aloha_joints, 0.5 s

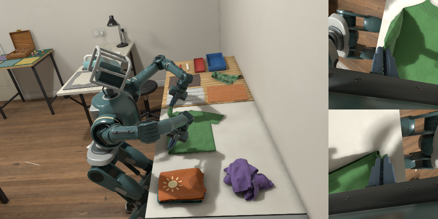R joints 116 33 -122 106 -45 84 -34, 334 -139 50, -51 0 -86, -86 -1 51, 4. L joints 116 43 -110 105 136 -101 -30, 332 184 125, -55 -2 -84, 84 1 -55, 4. Torso joints 253. Base. Camera 519 -1228 950, -14 85 -51, 99 8 -14
[2.020, 0.757, -1.919, 1.827, 2.375, -1.765, -0.532, 0.03, 2.016, 0.569, -2.132, 1.842, -0.793, 1.464, -0.587, 0.03, 0.253, 0.000, 0.000, 0.000]

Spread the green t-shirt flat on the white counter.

[1.898, 0.631, -1.939, 1.538, 2.340, -1.836, -0.687, 0.00, 1.942, 0.520, -2.130, 1.698, -0.743, 1.551, -0.665, 0.00, 0.252, 0.000, 0.000, 0.000]
